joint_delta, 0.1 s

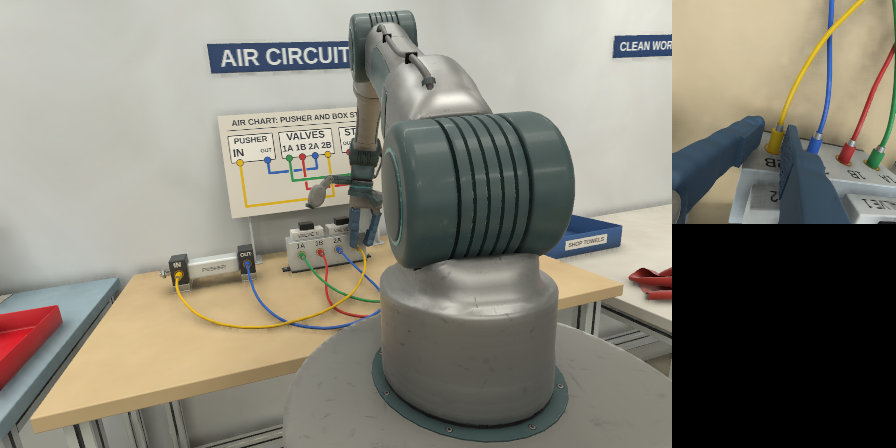R joints 0 57 69 11 56 -19, 714 37 926, -4 16 -99, -21 96 16, 24. Torso joints 247. Base. Camera -272 119 1230, 97 -3 -24, -5 -100 -8

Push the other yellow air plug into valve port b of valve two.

R515453521496529492540 B500500500
